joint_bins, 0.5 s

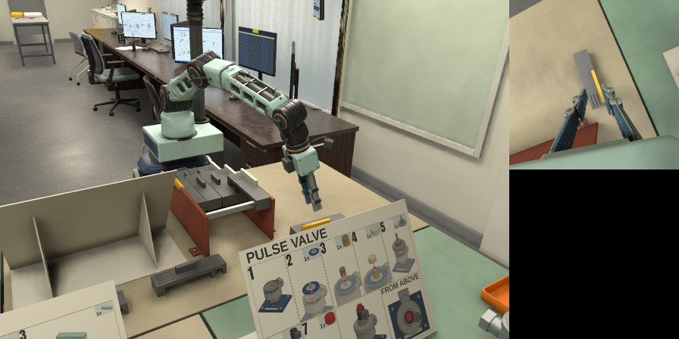R joints 4 58 25 51 -3 68 -71, 698 166 979, 4 32 -95, 99 -15 -1, 34. Torso joints 365. Base. Camera 1519 -496 1557, -79 45 -42, 49 87 2

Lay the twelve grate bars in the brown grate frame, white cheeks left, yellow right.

123 148 131 106 126 133 110 63 128 128 128 128
